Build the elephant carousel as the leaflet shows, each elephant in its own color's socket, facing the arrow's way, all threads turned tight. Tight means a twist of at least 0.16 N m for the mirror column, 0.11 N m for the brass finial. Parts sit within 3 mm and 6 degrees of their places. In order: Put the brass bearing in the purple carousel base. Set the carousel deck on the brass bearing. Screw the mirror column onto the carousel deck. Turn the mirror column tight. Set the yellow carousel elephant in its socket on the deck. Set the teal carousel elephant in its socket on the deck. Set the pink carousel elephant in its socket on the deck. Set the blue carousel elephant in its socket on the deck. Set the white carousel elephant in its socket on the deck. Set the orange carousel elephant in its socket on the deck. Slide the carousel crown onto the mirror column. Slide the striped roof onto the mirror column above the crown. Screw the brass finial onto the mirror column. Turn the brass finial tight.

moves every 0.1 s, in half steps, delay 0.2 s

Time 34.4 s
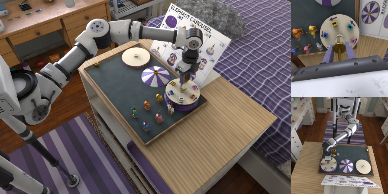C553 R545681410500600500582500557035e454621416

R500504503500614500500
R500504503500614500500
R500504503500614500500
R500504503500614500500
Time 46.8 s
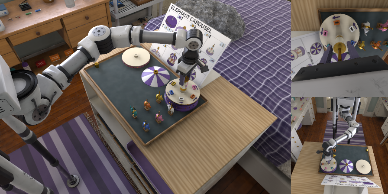C553 R545682410500600500444500417046e454629417

R500500500500388500500
R500500500500388500500
R500500500500388500500
R500498500500386500500
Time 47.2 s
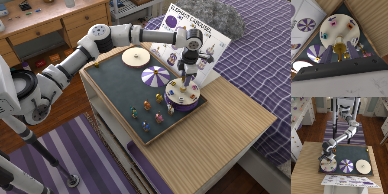C553 R545682410500600500523500403046e454627417

R500498500500386500500e500498500
R500500500500388500500
R500502500500388500500
R500500500500386500500
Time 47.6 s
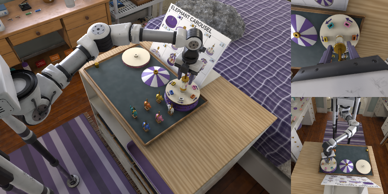C553 R545681410500600500588500452046e454626417

R500500500500386500500
R500500500500388500500
R500500500500388500500
R500500500500388500500
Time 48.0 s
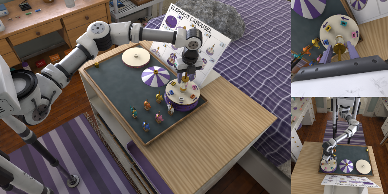C553 R545682410501600500595499533046e454624417

R500498500500394500500
R500500500500432500500
hold
hold
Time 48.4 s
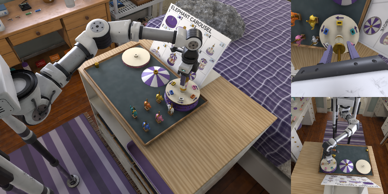C553 R545682410501600500545499589046e454621416

R500500500499500501460
R500500500499500501460
R500500500500500500460
R500500500
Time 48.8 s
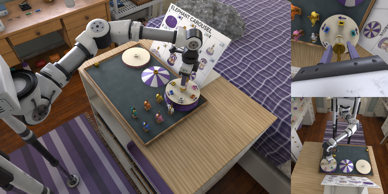C553 R545682410500600500541500591046e454621416

hold
hold
hold
R500500500500500500464
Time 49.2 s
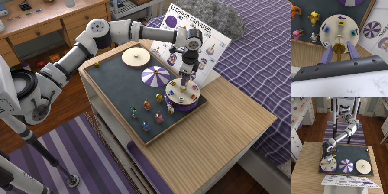C553 R545682410500600500541500591042e454621416

R501500501500508500500
R501500501500546500500
R501500501500588500500
R501500501500610500500
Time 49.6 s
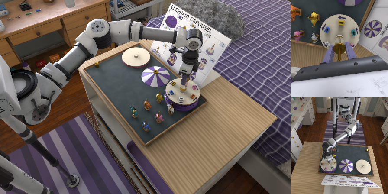C553 R545682410500600500546500589035e454621416

R501500501500614500500
R501500501500614500500
R500500500500614500500
R500500500500612500500
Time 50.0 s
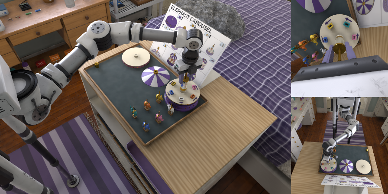C553 R545682410500600500595500530035e454623416

R500500500500612500500
R500500500500614500500
R499500501500614500500
R499500501500614500500
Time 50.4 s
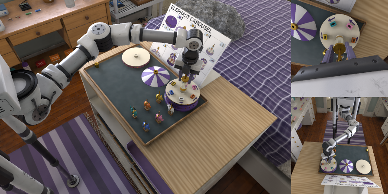C553 R545682410500600500586500450035e454625416

R499500501500612500500
R499500501500612500500
R499500501500614500500
R499500501500614500500
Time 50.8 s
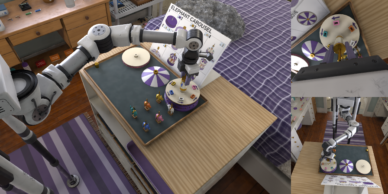C553 R545682410500600500521500402035e454627417

R499500501500612500500
R499500501500612500500
R499500501500614500500
R499500501500614500500
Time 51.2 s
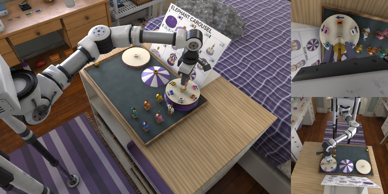C553 R545682410500600500442501419035e454629417

R500500503500612500500
R500500503500612500500
R500500503500614500500
R500500503500614500500
